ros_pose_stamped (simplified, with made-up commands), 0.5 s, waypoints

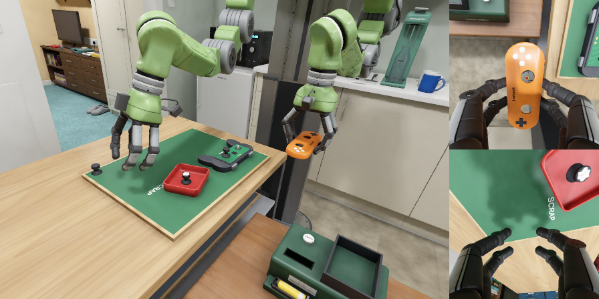R 652 -178 69, 31 -13 -94, 37 93 -1, 40, tips 18 -28 146, 18 28 146, -18 27 146, -18 -27 147. L 367 137 79, 0 0 -100, -13 -99 0, 49, tips 18 32 146, 18 -33 146, -18 -33 146, -18 33 146. Base. Camera 970 197 346, -80 -38 -47, -46 89 6
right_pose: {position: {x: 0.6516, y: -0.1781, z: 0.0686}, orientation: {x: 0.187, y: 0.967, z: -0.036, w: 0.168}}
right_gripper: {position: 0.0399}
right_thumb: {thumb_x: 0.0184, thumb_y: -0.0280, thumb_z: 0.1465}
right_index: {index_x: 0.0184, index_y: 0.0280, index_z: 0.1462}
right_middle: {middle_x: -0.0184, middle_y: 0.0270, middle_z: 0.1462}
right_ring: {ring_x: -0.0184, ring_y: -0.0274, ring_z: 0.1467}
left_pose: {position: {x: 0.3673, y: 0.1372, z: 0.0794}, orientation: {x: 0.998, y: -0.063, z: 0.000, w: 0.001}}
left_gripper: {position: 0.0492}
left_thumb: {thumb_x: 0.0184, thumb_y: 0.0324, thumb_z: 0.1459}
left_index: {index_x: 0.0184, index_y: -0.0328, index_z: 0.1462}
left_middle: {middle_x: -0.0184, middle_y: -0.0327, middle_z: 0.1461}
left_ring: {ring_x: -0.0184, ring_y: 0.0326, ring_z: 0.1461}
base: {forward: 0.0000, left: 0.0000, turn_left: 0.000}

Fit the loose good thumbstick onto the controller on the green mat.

right_pose: {position: {x: 0.6915, y: -0.2653, z: 0.0622}, orientation: {x: 0.074, y: 0.987, z: -0.013, w: 0.141}}
right_gripper: {position: 0.0405}
right_index: {index_x: 0.0184, index_y: 0.0281, index_z: 0.1461}
right_middle: {middle_x: -0.0184, middle_y: 0.0280, middle_z: 0.1462}
right_ring: {ring_x: -0.0184, ring_y: -0.0280, ring_z: 0.1468}
left_pose: {position: {x: 0.3669, y: 0.1377, z: 0.0800}, orientation: {x: 0.998, y: -0.062, z: 0.002, w: 0.001}}
left_gripper: {position: 0.0343}
left_thumb: {thumb_x: 0.0184, thumb_y: 0.0031, thumb_z: 0.1356}
left_index: {index_x: 0.0184, index_y: 0.0093, index_z: 0.1292}
left_middle: {middle_x: -0.0184, middle_y: 0.0089, middle_z: 0.1284}
left_ring: {ring_x: -0.0184, ring_y: -0.0094, ring_z: 0.1287}
base: {forward: 0.0003, left: 0.0000, turn_left: 0.000}
